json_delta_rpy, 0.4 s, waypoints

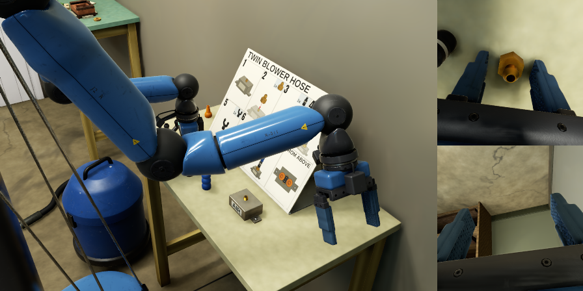R 569 -431 184, 4 -46 -89, 100 7 0, 94. L 427 149 23, 0 0 -100, 16 99 0, 52. Camera 118 -890 779, 30 77 -56, 93 -37 -1

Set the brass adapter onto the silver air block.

{"right": {"position": {"x": 0.0, "y": -0.1, "z": -0.1}}, "left": {"position": {"x": 0.1, "y": -0.7, "z": 0.5}, "rotation": {"roll": 0.2, "pitch": 0.1, "yaw": 0.5}, "grip": 0.16}}
